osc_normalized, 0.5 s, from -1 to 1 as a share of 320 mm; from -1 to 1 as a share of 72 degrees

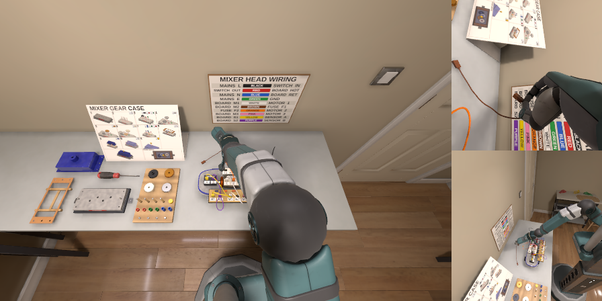R 14 719 199, 37 48 -80, -60 77 18, 0, tips 18 41 107, 19 51 108, 7 45 62. Base. Head 82 58. Camera -50 241 855, 7 52 -85, 99 -14 0

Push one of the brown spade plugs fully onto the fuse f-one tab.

[-0.024, -0.210, -0.050, 0.149, -0.364, 0.227, 0.99, 0.006, 0.019, -0.025, 0.006, -0.016, -0.025, 0.000, 0.000, 0.000, 0.000, 0.000, 0.000, 0.000, 0.000]
